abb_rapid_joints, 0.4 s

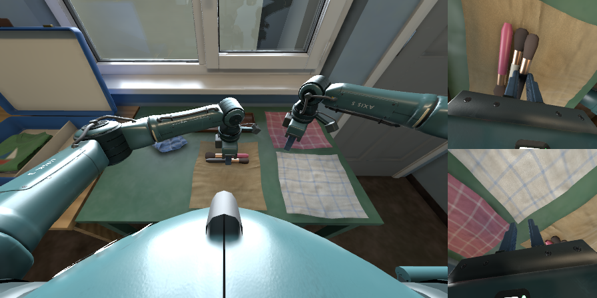R joints 85 47 -95 93 -94 81 -12, 491 -234 840, 0 1 -100, -86 50 1, 25. L joints 69 9 -83 81 69 -91 -20, 456 -16 795, -1 1 -100, -100 0 1, 17. Torso joints 343. Base. Head 0 50. Camera 106 0 1267, 65 0 -76, 0 -100 0
T_ROB_R: MoveAbsJ [84.8,46.5,-95.3,93.4,-93.7,81.0,-12.5], vmax, fine, tool0;
T_ROB_R: g_MoveTo 24.7;
T_ROB_L: MoveAbsJ [69.0,8.9,-82.9,80.5,69.2,-91.1,-19.6], vmax, fine, tool0;
T_ROB_L: g_MoveTo 16.7;
Set_torso [343.3];
Set_base [0.0,0.0,0.0];
Set_head [0.1,49.8];

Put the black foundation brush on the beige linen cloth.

T_ROB_L: MoveAbsJ [70.1,6.7,-82.2,72.9,69.4,-90.1,-24.8], vmax, fine, tool0;
T_ROB_L: g_MoveTo 11.4;
